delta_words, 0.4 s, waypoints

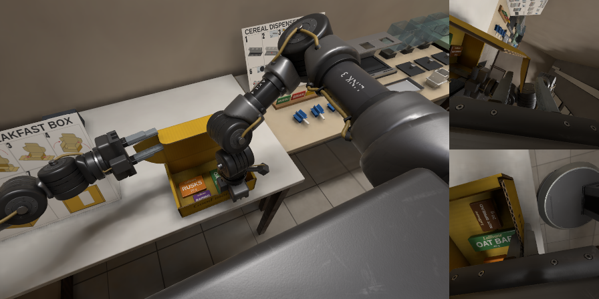R 24 641 284, 0 100 0, 39 0 -92, 3. L -176 429 334, 84 5 54, -9 -97 22, 40. Base. Camera 677, 0 81 58, 100 0 0

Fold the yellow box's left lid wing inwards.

R right 0 tipaway 0 close 3 L left 54 up 10 near 8 tipnear 2 cw 9 tipleft 19 close 40 B500500500
